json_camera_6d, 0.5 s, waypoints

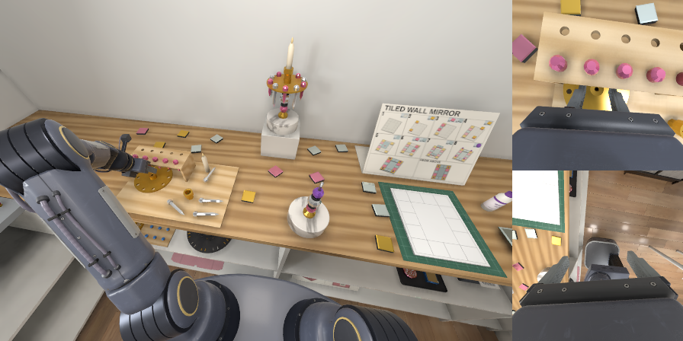R 499 205 235, 0 66 75, 7 75 -66, 110. L -453 -2 781, 7 20 98, 99 11 -9, 42. Base. Head 8 49. Camera 1505, 0 -66 -75
{"right": {"position": [0.499, 0.205, 0.235], "rotation": [0.997, -0.054, 0.046, 0.071, 0.751, -0.657], "gripper": 0.110}, "left": {"position": [-0.453, -0.002, 0.781], "rotation": [0.122, -0.975, 0.188, 0.990, 0.106, -0.090], "gripper": 0.042}, "base": [0.000, 0.000, 0.000], "head": [0.141, 0.855]}

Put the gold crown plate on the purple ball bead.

{"right": {"position": [0.499, 0.205, 0.235], "rotation": [0.997, -0.055, 0.046, 0.071, 0.751, -0.656], "gripper": 0.110}, "left": {"position": [-0.453, 0.022, 0.807], "rotation": [0.122, -0.975, 0.188, 0.990, 0.107, -0.090], "gripper": 0.042}, "base": [0.000, 0.000, 0.000], "head": [0.141, 0.855]}
